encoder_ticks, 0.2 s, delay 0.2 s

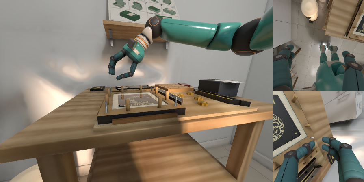R joints 90 68 -44 102 103 -66 -10, 566 -98 910, 17 64 -75, 43 64 64, 17, tips 0 -18 145, 12 17 147, -12 16 146. L joints 149 83 -76 120 -50 103 -15, 359 192 1070, 0 0 -100, 0 -100 0, 126, tips 0 75 145, 12 -74 147, -12 -74 147. Torso joints 353. Base. Camera 178 -35 926, 91 -36 -22, -37 -93 0
3071,2826,1546,3208,3218,1300,1936,17,0,-18,145,12,17,147,-12,16,146,3744,2995,1183,3414,1479,3225,1874,126,0,75,145,12,-74,147,-12,-74,147,353,0,0,2048

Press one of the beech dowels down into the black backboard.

2908,2741,1702,3113,3419,1349,1499,17,0,-18,146,12,17,147,-12,16,146,3744,2995,1183,3414,1479,3225,1873,126,0,75,145,12,-74,147,-12,-74,147,353,0,0,2048
